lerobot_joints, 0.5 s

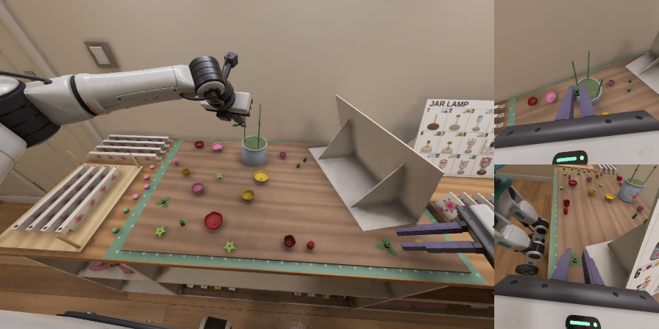R joints 79 86 -103 85 -35 70 -105, 390 -377 71, 10 76 -64, 99 -13 0, 28. L joints 98 32 -93 92 -121 65 60, 671 116 233, 70 -10 -70, -14 -99 0, 13. Torso joints 306. Base. Camera 151 12 519, 71 11 -69, 15 -99 0
{"right_j1.pos": 79.1, "right_j2.pos": 85.8, "right_j3.pos": -102.8, "right_j4.pos": 85.2, "right_j5.pos": -34.9, "right_j6.pos": 70.2, "right_j7.pos": -104.8, "right_grip.pos": 22, "left_j1.pos": 97.7, "left_j2.pos": 32.4, "left_j3.pos": -92.6, "left_j4.pos": 91.9, "left_j5.pos": -121.0, "left_j6.pos": 64.6, "left_j7.pos": 59.6, "left_grip.pos": 10, "t1.pos": 306.2, "forward.pos": 0.0, "left.pos": 0.0, "turn_left.pos": 0.0}

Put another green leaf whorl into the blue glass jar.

{"right_j1.pos": 79.0, "right_j2.pos": 85.7, "right_j3.pos": -102.9, "right_j4.pos": 85.0, "right_j5.pos": -34.8, "right_j6.pos": 70.2, "right_j7.pos": -105.0, "right_grip.pos": 22, "left_j1.pos": 101.5, "left_j2.pos": 19.3, "left_j3.pos": -89.2, "left_j4.pos": 75.9, "left_j5.pos": -116.7, "left_j6.pos": 68.8, "left_j7.pos": 55.5, "left_grip.pos": 6, "t1.pos": 307.4, "forward.pos": -0.1, "left.pos": 0.0, "turn_left.pos": 0.0}
